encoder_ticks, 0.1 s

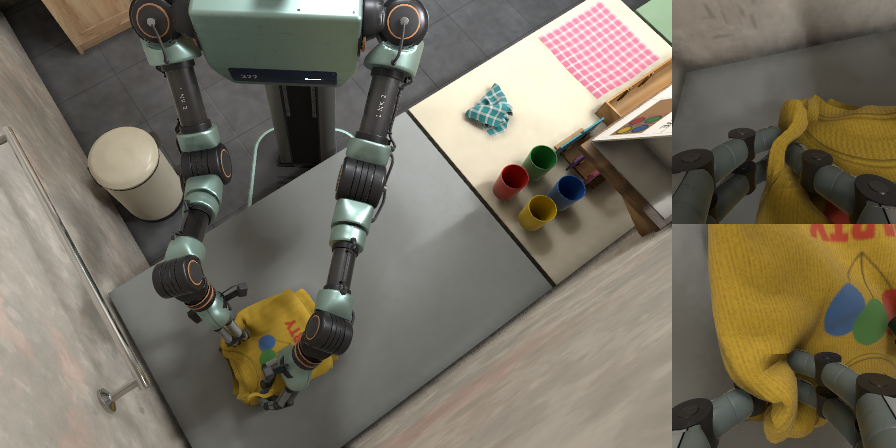R joints 38 -11 82 10 -100 -21, 646 -77 85, 29 35 -89, 80 43 43, 2, tips 0 -9 144, 12 10 146, -12 11 146. L joints 56 -12 41 25 -62 27, 775 -5 87, 49 -54 -69, -85 -49 -22, 0, tips 0 8 144, 12 -9 146, -12 -9 146. Torso joints 624. Base. Camera 778 132 1197, -33 -1 -94, -4 100 1
2478,1918,2979,2162,908,1804,2,0,-9,144,12,10,146,-12,11,146,2681,1916,2513,2328,1347,2358,0,0,8,144,12,-9,146,-12,-9,146,624,0,0,2048

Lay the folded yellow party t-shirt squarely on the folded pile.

2480,1916,2981,2153,894,1805,16,0,-17,146,12,15,147,-12,15,147,2681,1915,2514,2320,1358,2357,15,0,17,146,12,-15,147,-12,-15,147,624,0,0,2048
